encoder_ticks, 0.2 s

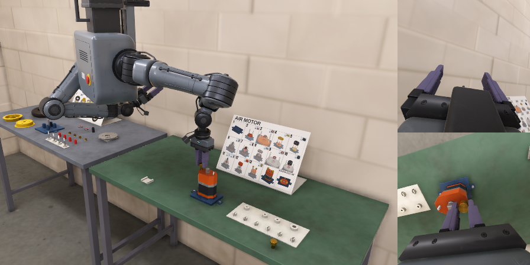R joints 82 65 -111 130 -69 -21 135, 303 -288 1009, 0 0 -100, -29 96 0, 23. L joints -52 -6 1 138 -7 35 -4, 328 233 1246, 86 0 51, 0 -100 0, 94. Torso joints 588. Base. Camera -401 -1396 1640, 49 80 -35, 85 -52 2
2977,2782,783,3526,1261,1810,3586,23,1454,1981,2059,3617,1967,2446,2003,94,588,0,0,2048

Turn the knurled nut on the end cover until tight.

2957,2786,807,3526,1250,1805,3896,38,1454,1981,2059,3616,1967,2447,2002,94,588,0,0,2048
